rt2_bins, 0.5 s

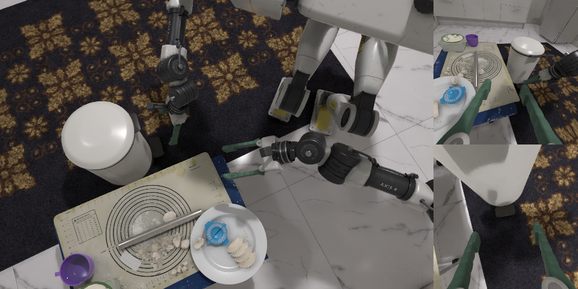R 396 -520 229, 22 -26 -94, -78 -63 0, 124. L 507 -238 450, 32 -79 -52, -93 -37 0, 70. Camera 730 -208 1330, -29 -9 -95, -34 94 1

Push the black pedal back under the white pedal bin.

1 128 128 128 128 128 128 0 128 128 128 128 128 128 111
